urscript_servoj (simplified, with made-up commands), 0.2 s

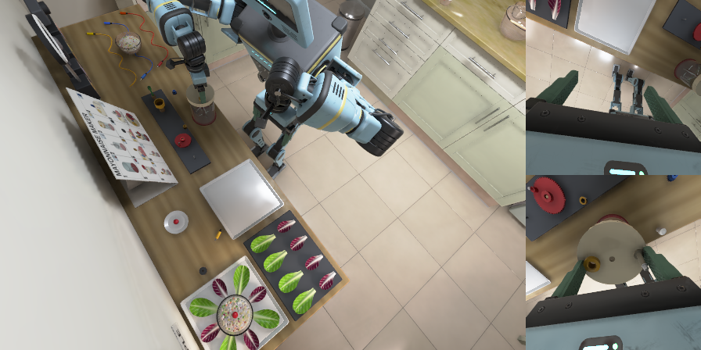R joints 142 39 -97 122 -71 87 -74, 400 -139 1016, 1 -1 -100, -42 -91 0, 95. L joints 158 48 -92 105 124 -109 62, 412 240 1183, 0 0 -100, 0 -100 0, 110. Torso joints 391. Base. Camera 774 469 1819, -34 -20 -92, -70 71 10
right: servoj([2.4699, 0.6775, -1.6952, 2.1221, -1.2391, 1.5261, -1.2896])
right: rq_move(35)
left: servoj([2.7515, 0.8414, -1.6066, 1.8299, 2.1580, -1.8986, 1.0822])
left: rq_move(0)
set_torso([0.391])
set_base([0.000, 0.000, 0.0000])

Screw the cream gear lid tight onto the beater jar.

right: servoj([2.4421, 0.6792, -1.7092, 2.1398, -1.2763, 1.5052, -1.2830])
right: rq_move(58)
